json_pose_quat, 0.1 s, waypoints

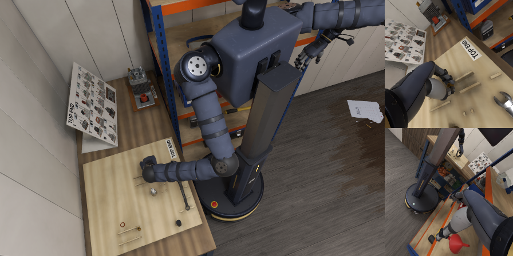R 18 -467 242, 0 0 -100, 13 99 0, 96, tips 15 -12 123, 21 106 124, 4 106 125, -13 107 122, -28 104 102. L 92 454 41, 0 0 -100, -97 25 0, 5, tips 16 -35 124, 23 -53 125, 6 -56 126, -10 -40 58, -21 -40 53. Base. Camera -430 560 1135, 47 -30 -83, -59 -81 -4
{"right": {"position": [0.018, -0.467, 0.242], "rotation": [0.001, -0.066, -0.998, -0.002], "gripper": 0.096, "thumb": [0.015, -0.012, 0.123], "index": [0.021, 0.106, 0.124], "middle": [0.004, 0.106, 0.125], "ring": [-0.013, 0.107, 0.122], "little": [-0.028, 0.104, 0.102]}, "left": {"position": [0.092, 0.454, 0.041], "rotation": [0.001, 0.613, -0.790, -0.001], "gripper": 0.005, "thumb": [0.016, -0.035, 0.124], "index": [0.023, -0.053, 0.125], "middle": [0.006, -0.056, 0.126], "ring": [-0.010, -0.040, 0.058], "little": [-0.021, -0.040, 0.053]}, "base": [0.000, 0.000, 0.000]}

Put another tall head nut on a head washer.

{"right": {"position": [0.017, -0.466, 0.242], "rotation": [0.001, -0.064, -0.998, -0.002]}, "left": {"position": [0.094, 0.454, 0.060], "rotation": [0.000, 0.612, -0.791, 0.002], "gripper": 0.000, "thumb": [0.015, -0.047, 0.121], "index": [0.022, -0.049, 0.124], "middle": [0.006, -0.048, 0.122], "ring": [-0.010, -0.040, 0.059], "little": [-0.021, -0.041, 0.052]}}
